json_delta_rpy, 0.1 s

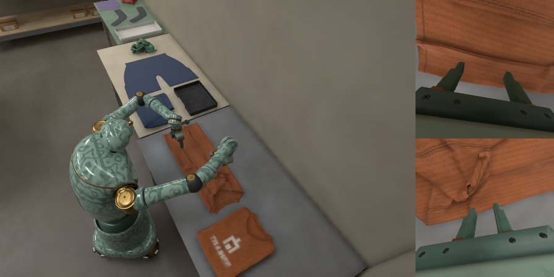R 679 -176 930, 0 17 -99, 1 99 17, 33. L 524 116 874, 5 -4 -100, 0 -100 4, 77. Base. Camera 160 -848 2193, 32 54 -78, 88 -47 4

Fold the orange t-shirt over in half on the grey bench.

{"left": {"position": {"x": -0.7, "y": 16.1, "z": 9.9}, "rotation": {"roll": -1.0, "pitch": -0.8, "yaw": 0.0}}}
